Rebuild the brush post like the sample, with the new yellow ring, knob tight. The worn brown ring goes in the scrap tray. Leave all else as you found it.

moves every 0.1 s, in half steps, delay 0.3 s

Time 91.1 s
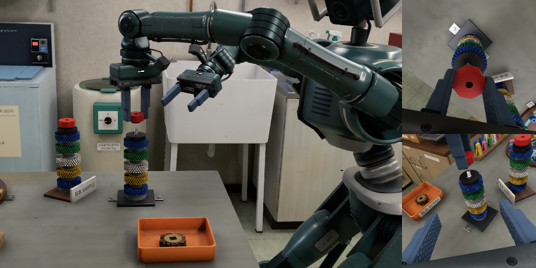C516 R487577570445542428420500560077e531554683 L465579541500600500420500440036e532525506

L500508500
L500516500
L500522497
L500522497
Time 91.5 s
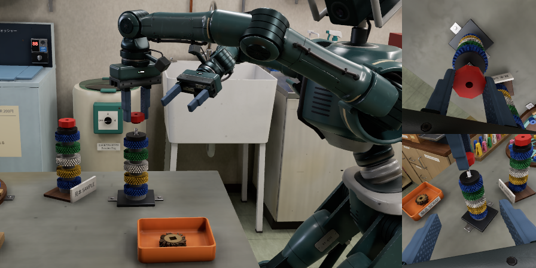C516 R487577570445542428420500560077e531554683 L465580541500600500421500439036e532525506

L500522500
L500520500
hold
L498506499
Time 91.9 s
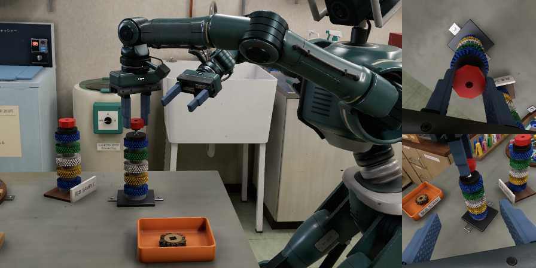C516 R487577570445542428420500560077e531554683 L465584541500600500421500439036e532526505

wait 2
L498506499500510500500
L498506499500528500500
L498506499502564501500e500504497
L498506499500598503500
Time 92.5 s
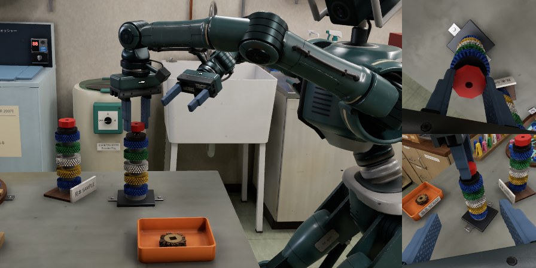C516 R487577570445542428420500560077e531554683 L465585541500600500420500440036e532527505

L498504499501614506500
L498504499501618506500
L498504499501618506500
L498504499502618507500
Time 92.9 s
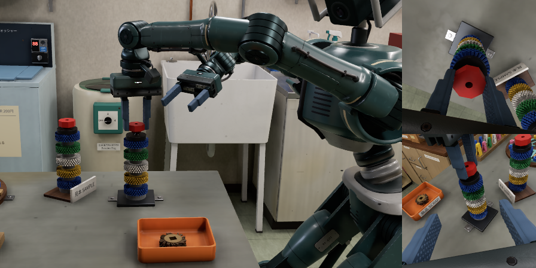C516 R487577570445542428420500560077e531554683 L466585541501600500401501488036e531528505

L498504499502618507500
L497504497502618507500
L497502497502618507500
L498502499503620505500
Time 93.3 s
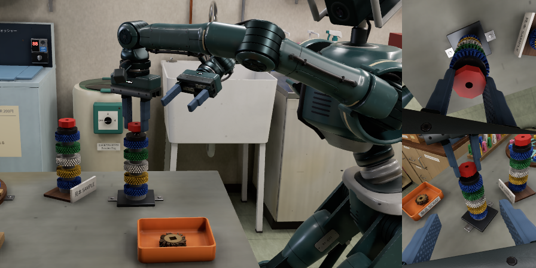C516 R487577570445542428420500560077e531554683 L466585541501600499419502558036e530530503

L498502499505618507500e498506486
L498502499505618507500
L498502499505618507500
L498502499505618504500
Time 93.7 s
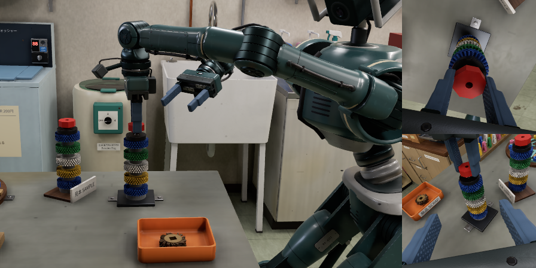C516 R487577570445542428420500560077e531554683 L466585541501600498501502600036e529533502

L498502499503618503500
L498500499503618503500
L498500499503618505500
L498500499503616505500e500504490
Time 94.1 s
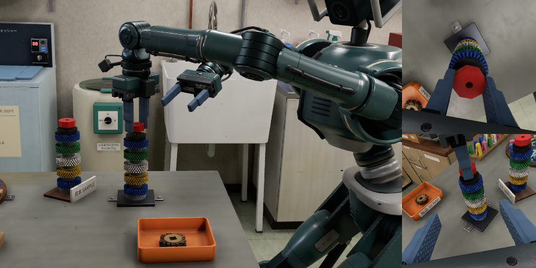C516 R487577570445542428420500560077e531554683 L466586541500600499577500564036e529536501

L498500499502616504500
L500500497502616504500
L500500497502616507500
L500500497502618507500
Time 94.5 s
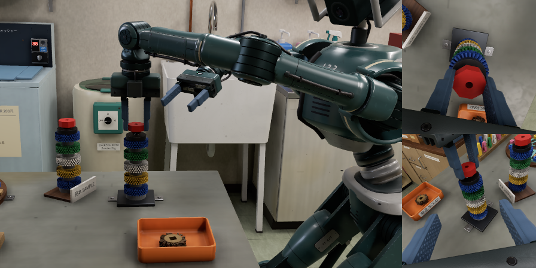C516 R487577570445542428420500560077e531554683 L466586541501600500599499484036e528537500

L501500498502618507500
L501498498502618507500
L501498498503616505500
L501498498502608504500e503500493
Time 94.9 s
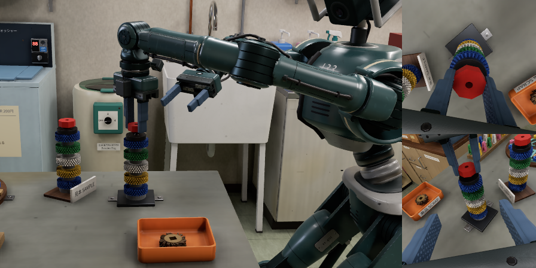C516 R487577570445542428420500560077e531554683 L466586541501600499562499422036e528539500

L501498496503568503500
L501498496503528503500
hold
hold
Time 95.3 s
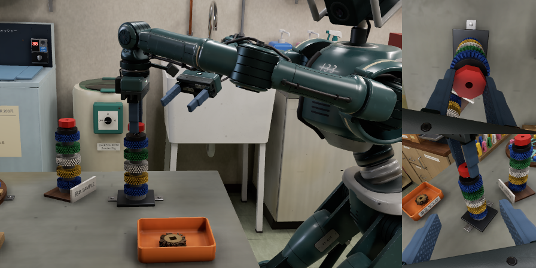C516 R487577570445542428420500560077e531554683 L465586541501600499477499403036e528540500

L501498496503488500513
L501498496503470500500
L501498498503432500500
L500500503501398498500
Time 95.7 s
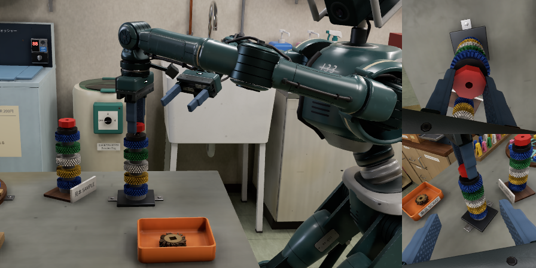C516 R487577570445542428420500560077e531554683 L465586541500600499472499404037e528540499

L500500503500380497500
L499500502500378497500
L500500500501376496500
L500500500501378496500
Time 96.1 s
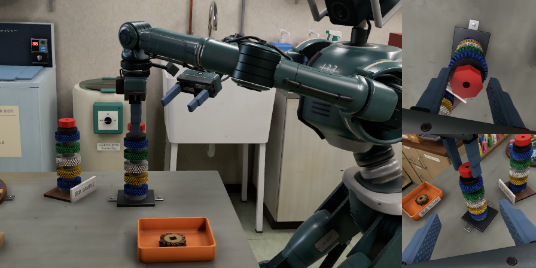C516 R487577570445542428420500560077e531554683 L466586541500600500527500404049e528539499

L500500500501378496500e503486503
L500500500500378497500
L500500500500378497500
L500500500501378496500
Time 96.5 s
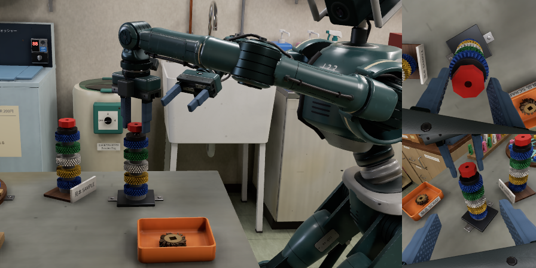C516 R487577570445542428420500560077e531554683 L466586541500600500592500461049e529537499

L500500500501378496500
L500500500498376496500
L500500503498378496500
L500500503500376497500
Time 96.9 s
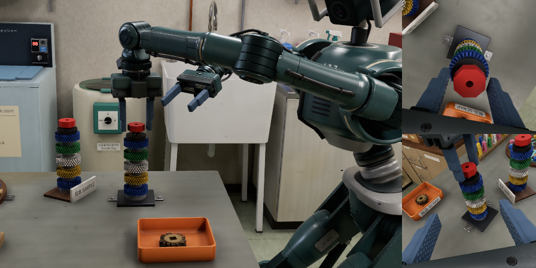C516 R487577570445542428420500560077e531554683 L466586541500600500593500537049e529536499

L500500500501378496500e506484505
L501500498501378496500
L500498500500378497500
L500500500498378496500
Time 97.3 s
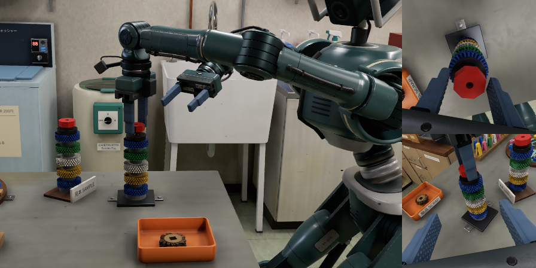C516 R487577570445542428420500560077e531554683 L466586541500600500528500596049e529534500

L500500500500378497500
L499500502501378496500
L500500500501378496500
L500500500501378496500
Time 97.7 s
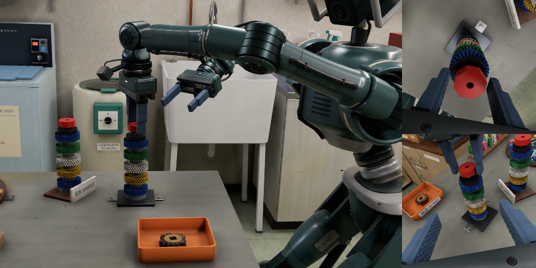C516 R487577570445542428420500560077e531554683 L466586541500600500434500575049e531530502

L502500501498378496500
L500500500498386496500
L500500500500426497500
L500500500
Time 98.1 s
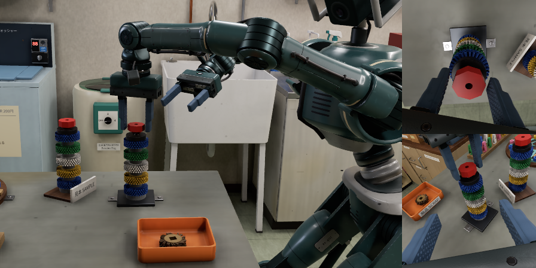C516 R487577570445542428420500560077e531554683 L466586541500600501400500507049e531529503

L500500500500496500500
hold
hold
L500500500500512500460
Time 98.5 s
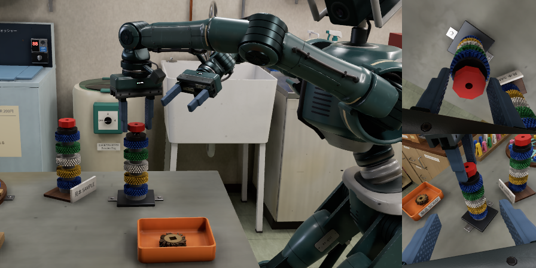C516 R487577570445542428420500560077e531554683 L466585541500600500411500454049e532527504

L500500500502530501460
L500500500500566503460e500502497
L501500498500602503462
L501500498499618504500
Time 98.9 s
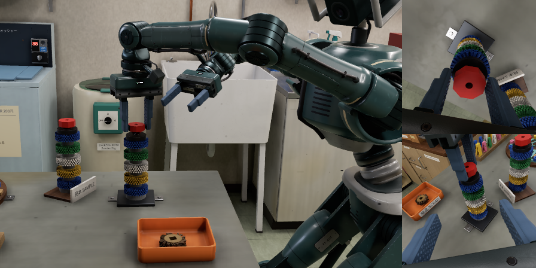C516 R487577570445542428420500560077e531554683 L466585541500600500407500463038e531527504

L501500498501622506500
L500500500501624506500
L501500498502624504500
L501500498502622504500
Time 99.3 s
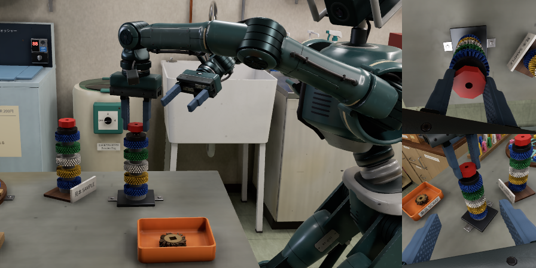C516 R487577570445542428420500560077e531554683 L466586541500600500405500530037e531529503

L500500497502622504500e499506492
L500500497502622504500
L500500497502622504500
L500500497503622505500
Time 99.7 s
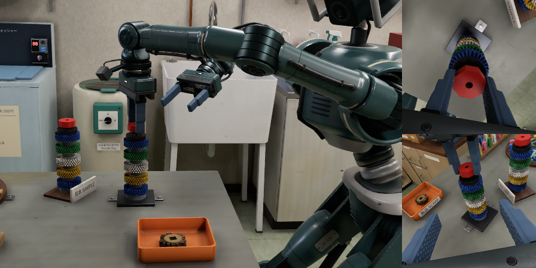C516 R487577570445542428420500560077e531554683 L466586541501600499475501597036e530532502

L500500497502624504500
L500500497502624504500
L500500497502622504500
L500500497501622506500
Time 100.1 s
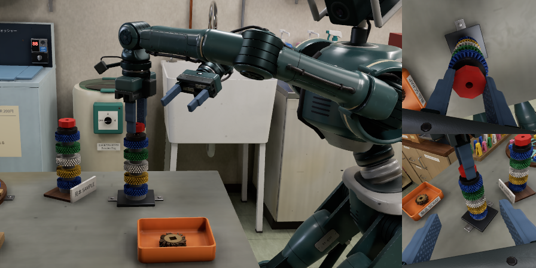C516 R487577570445542428420500560077e531554683 L466586541500600500560500580036e529535500

L500500497501622506500
L500500497501624506500e501502496
L500500497501622506500
L500500497502622507500
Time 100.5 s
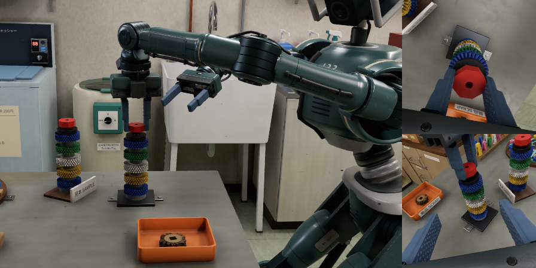C516 R487577570445542428420500560077e531554683 L466586541501600500599499515036e529537500

L500500497502624507500
L500500497502622507500
L500500497502624507500
L500500497503624505500
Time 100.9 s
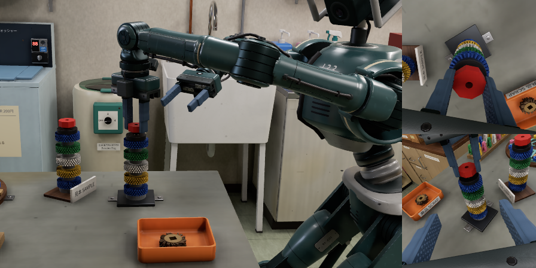C516 R487577570445542428420500560077e531554683 L466586541501600499566498425036e528539500

L500500497503614505500
L501498496503574503500
hold
hold
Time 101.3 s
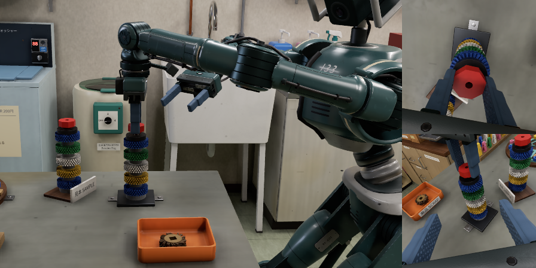C516 R487577570445542428420500560077e531554683 L466586541501600499493499400036e528540500

hold
L501498496502488501513
L501498496503470500500
L501500498503432500500e502492494
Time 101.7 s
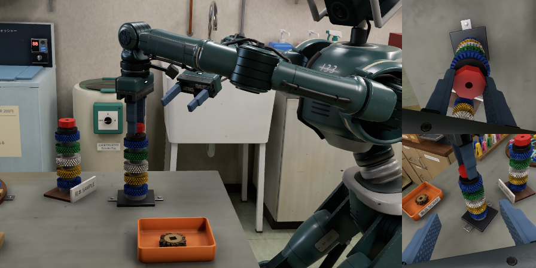C516 R487577570445542428420500560077e531554683 L466586541500600499472499404036e528541499

L500502503501398498500
R500500500 L500500503501382496500
L500500500501378496500
L500500500501376496500
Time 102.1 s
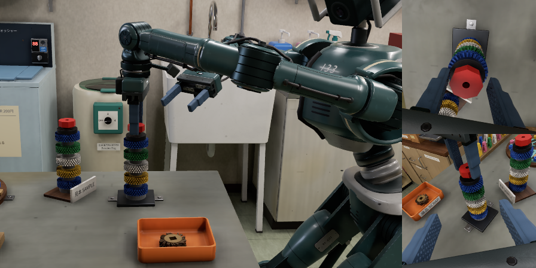C516 R487577570445542428420500560077e531554683 L466586540500600500506500400049e528540498

L500500500500378497500
L500498500500378497500e502484504
L500500500501376496500
L499500502501376496500
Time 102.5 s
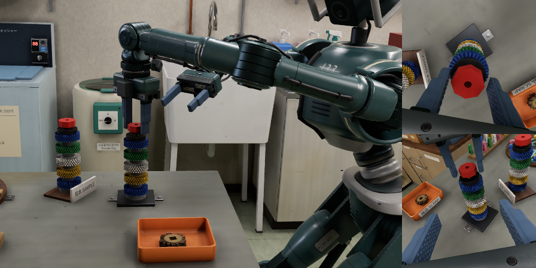C516 R487577570445542428420500560077e531554683 L466586541500600500581500442049e528539499

L500500500498378496500
L500500500498376496500
L502500501500376497500
L500500500500376497500
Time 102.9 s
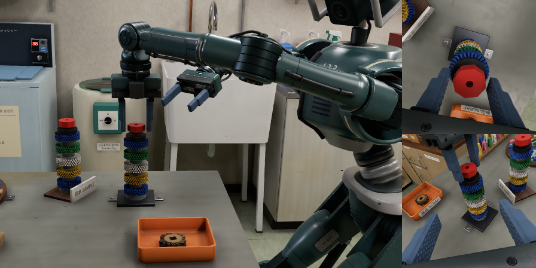C516 R487577570445542428420500560077e531554683 L466586541500600500596500527049e529536499

L500500500500378497500
L499500502501378496500e505484507
L502500501501378496500
L500500500500376497500
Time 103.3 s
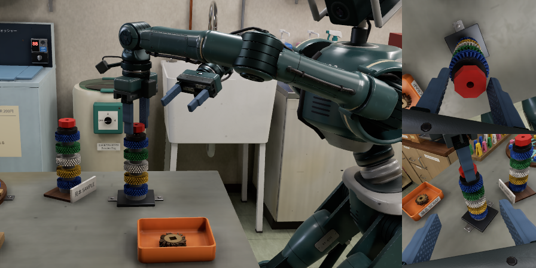C516 R487577570445542428420500560077e531554683 L466586541500600500528500596049e529534500

L500500500500376497500
L499500502501378496500
L500500500499378494500
L500500500498376496500
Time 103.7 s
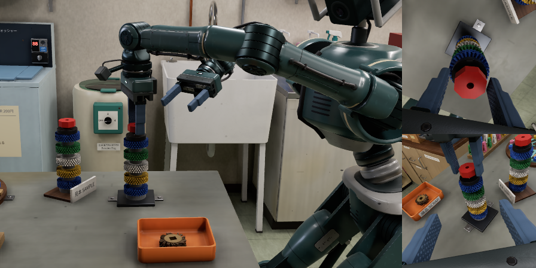C516 R487577570445542428420500560077e531554683 L466586541500600500452500588049e530532501

L500500500500378497500
L500500500500378497500
L500500500501386496500e506484512
L502500501500426497500
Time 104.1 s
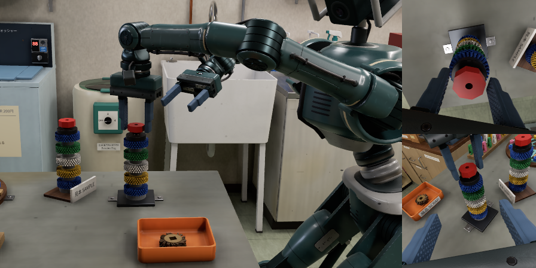C516 R487577570445542428420500560077e531554683 L466586541500600500400500506049e531529503

L500500500500472500500
L500500500500496500500
hold
L500500500500502500460
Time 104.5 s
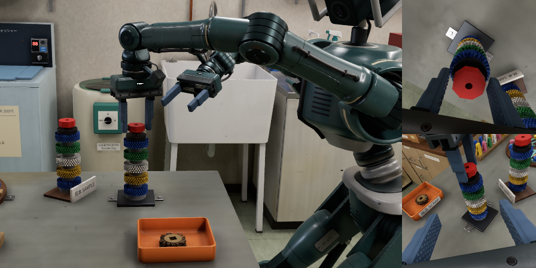C516 R487577570445542428420500560077e531554683 L466586541500600500411500454049e532527504

L500500500500512500460
L500500500500528500460
L500500500502566501462
L500500500500602503500
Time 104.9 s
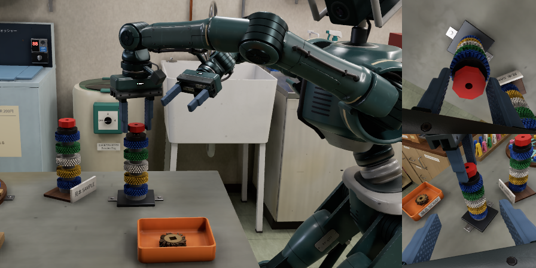C516 R487577570445542428420500560077e531554683 L466586541500600500410500456038e532527504

L500500500499618504500
L500500500499624504500
L500500500501622506500
L500500500502622507500
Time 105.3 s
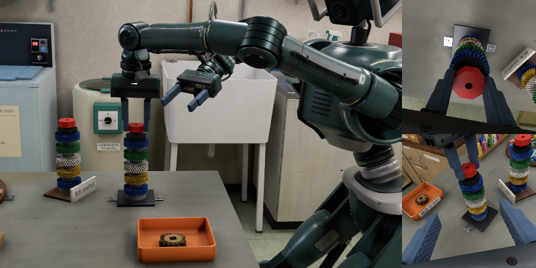C516 R487577570445542428420500560077e531554683 L466586541500600500402501519036e531529503

L500500500503622505500
L501500498503624505500
L501500498503624505500e500506487
L501500498505624504500
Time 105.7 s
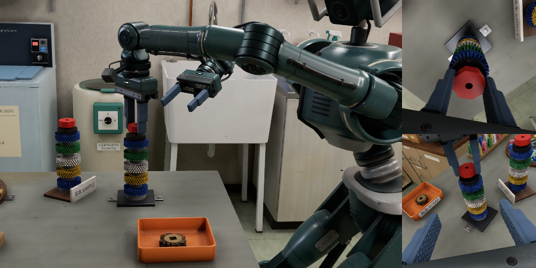C516 R487577570445542428420500560077e531554683 L465586541501600499453502588036e530532502

L501500498503622503500
L501500498503622503500
L501500498503624503500
L503500497502622504500
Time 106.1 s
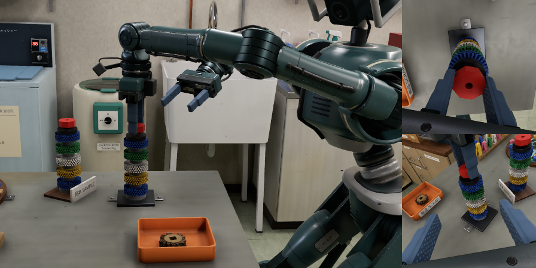C516 R487577570445542428420500560077e531554683 L465586541500600499529501596036e529534501

L501500496502622504500
L501500496502624504500e501504493
L501500496501622506500
L500500497501622506500
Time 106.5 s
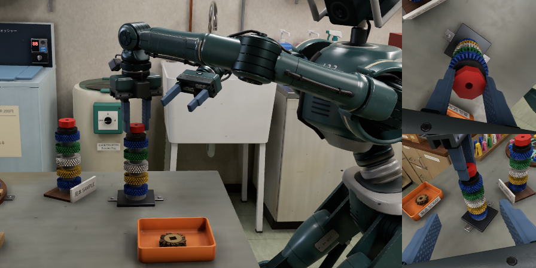C516 R487577570445542428420500560077e531554683 L466586541501600500597499526036e529537500

L500500497501622506500
L500500497502624507500
L500500497502622507500
L500498497503624505500
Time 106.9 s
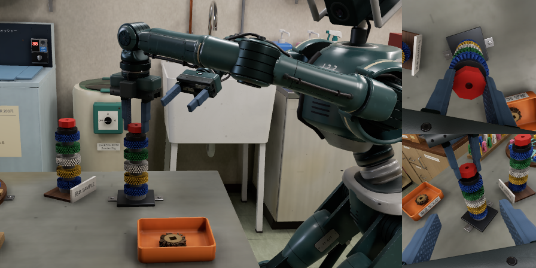C516 R487577570445542428420500560077e531554683 L466586541502600499581498441036e528539500

L500498497503624505500
L500498497503614505500
L500498497505572504500
L500498497503528503500
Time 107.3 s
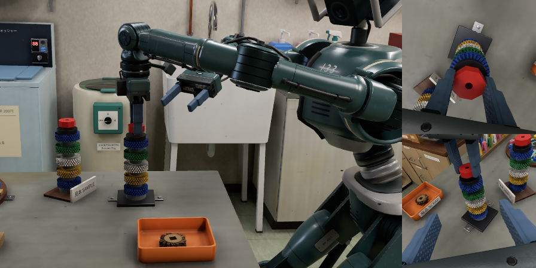C516 R487577570445542428420500560077e531554683 L466586541501600498515498401036e528540500

hold
hold
L500498497504488501513
L500498497504470501500e505490491
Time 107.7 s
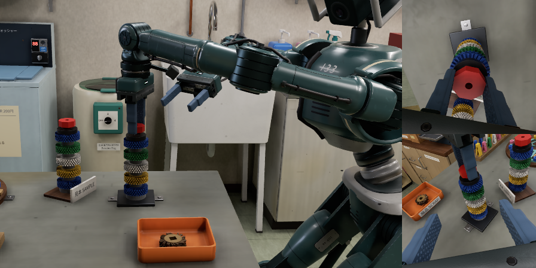C516 R487577570445542428420500560077e531554683 L466586541501600498472499404036e528541499

L500498497503432500500
L500500500501398498500
L499502502500382497500
L500500500501376496500
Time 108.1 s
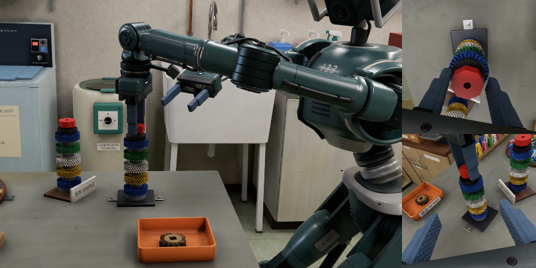C516 R487577569445542428420500560077e530554683 L466586540500600500496500400049e528540499

L500498500501376496500
L500500500500376497500
L500500500500376497500
L502500501500378497500
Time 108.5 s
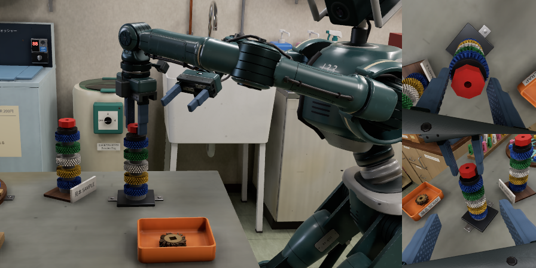C516 R487577570445542428420500560077e531554683 L466586541500600500574500433049e528539499

L500500500501378496500
L499500502501378496500e503486505
L499500502500376497500
L500500500500376497500
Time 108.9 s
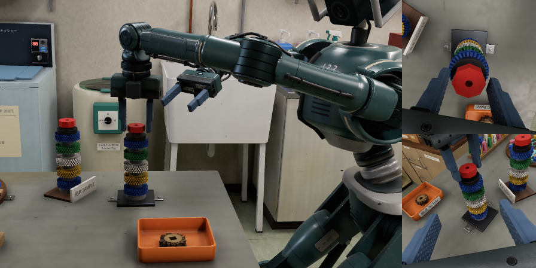C516 R487577570445542428420500560077e531554683 L466586541500600500599500516049e529537499

L502500501501378496500
L500500500501378496500
L500500500498378496500
L500500500498378496500
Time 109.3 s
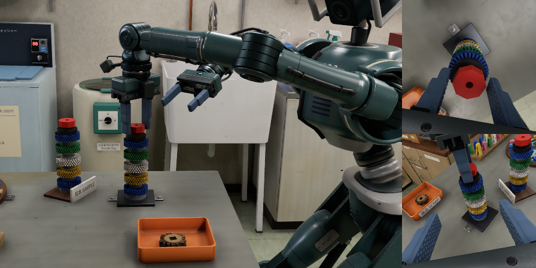C516 R487577570445542428420500560077e531554683 L466586541500600500549500587049e529535500

L499500502500376497500
L500500500500376497500e505484507
L502500501501378496500
L500500500501378496500
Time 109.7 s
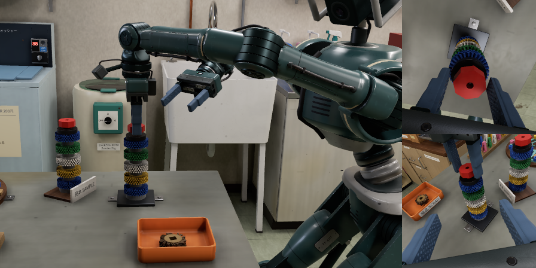C516 R487577570445542428420500560077e531554683 L465586541500600500462500593049e530533501

L500500500501378496500
L500500500500378497500
L500500500498378496500
L500500500499384494500
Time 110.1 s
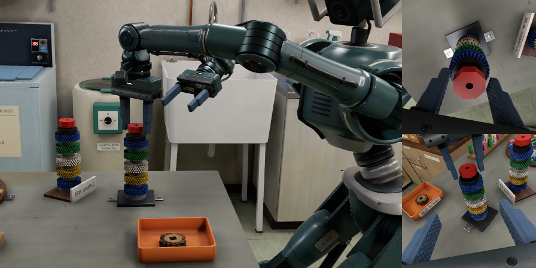C516 R487577570445542428420500560077e531554683 L466586541500600500408500539049e531530502

L500500500500426497500e504488511
L500500500500472500500
hold
hold
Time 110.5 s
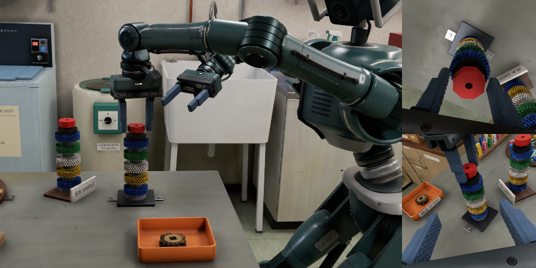C516 R487577570445542428420500560077e531554683 L466586541500600500411500455049e531527504

L500500500500512500460
L500500500500530500460
L500500500500566503460
L500500500500602503460
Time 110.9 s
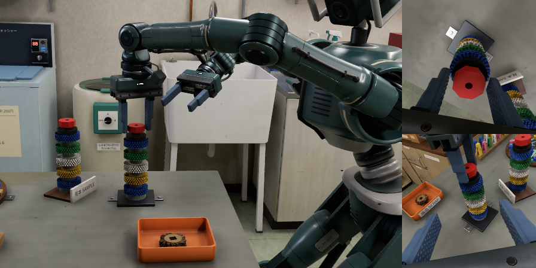C516 R487577570445542428420500560077e531554683 L466586541500600500410500456049e532527504

L500500500500620503500
L500500500501622506500
L501500498501622506500
L501500498501622506500
